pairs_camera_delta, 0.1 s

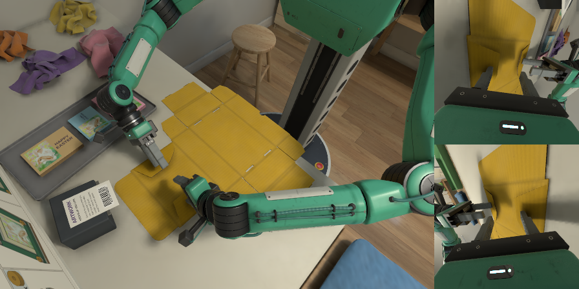R -162 51 752, 49 83 27, -49 1 87, 61. L -86 121 712, -55 -10 83, -42 -83 -37, 61. Base. Camera 710, 5 -55 -83

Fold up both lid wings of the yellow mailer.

R: position x=+0 y=+0 z=+1 rotation rx=+0.1 ry=+0.0 rz=+0.0 grip=+1 | L: position x=+0 y=+1 z=+1 rotation rx=-0.2 ry=+0.2 rz=-0.2 grip=+1 | base forward=+0 left=+0 turn_left=+0.0
